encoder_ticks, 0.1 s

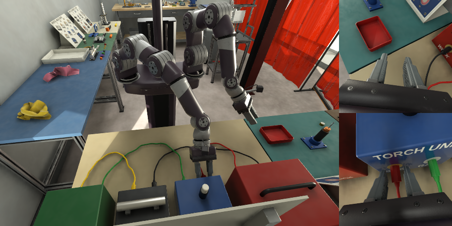R joints -37 53 33 48 113 -26 94, 613 115 920, 66 0 -75, 0 -100 1, 36. L joints 21 -14 73 95 57 -25 149, 401 409 1000, 43 55 -72, 79 -61 0, 36. Torso joints 760. Base. Camera 881 -59 1538, -73 9 -68, 13 99 0
1628,2654,2425,2595,3328,1756,3121,36,2292,1883,2882,3134,2696,1762,3741,36,760,0,0,2048

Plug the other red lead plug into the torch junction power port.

1625,2636,2438,2604,3321,1755,3132,36,2292,1883,2882,3134,2697,1762,3741,36,760,0,0,2048
